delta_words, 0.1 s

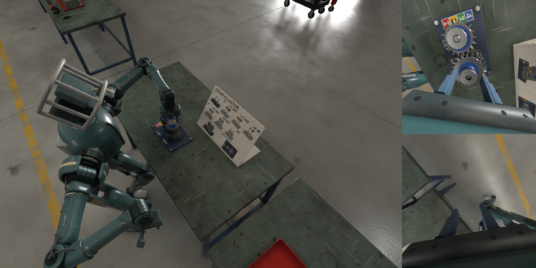R -211 970 254, 0 100 0, -97 0 -25, 47. L -181 1050 885, -1 100 1, 99 1 12, 53. Base. Camera 1213, -1 80 60, 100 1 0

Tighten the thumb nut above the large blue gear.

R right 0 L left 2 down 5 tipaway 0 B500500500
